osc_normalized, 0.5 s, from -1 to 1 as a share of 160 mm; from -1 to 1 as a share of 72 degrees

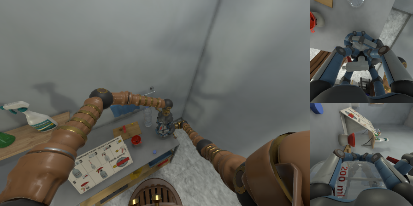R 582 -97 132, -13 99 1, 70 9 71, 4, tips 0 -18 174, 5 -4 173, -5 5 173, -19 1 171. L 590 -163 211, 0 2 -100, 98 -18 0, 25, tips 0 22 177, 22 0 177, 0 -23 177, -23 0 178. Base. Camera 118 -14 1038, 67 -9 -74, -14 -99 0

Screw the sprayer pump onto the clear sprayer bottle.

[0.000, 0.000, 0.000, 0.000, 0.000, 0.000, 1.00, 0.000, 0.000, 0.000, 0.000, 0.000, 0.000, 0.000, 0.000, 0.000, 0.000, 0.000, 0.000, 0.000, 0.000, 0.000, 0.000, 0.000, 0.000, 0.89, 0.000, 0.000, 0.000, 0.000, 0.000, 0.000, 0.000, 0.000, 0.000, 0.000, 0.000, 0.000, 0.000, 0.000, 0.000]
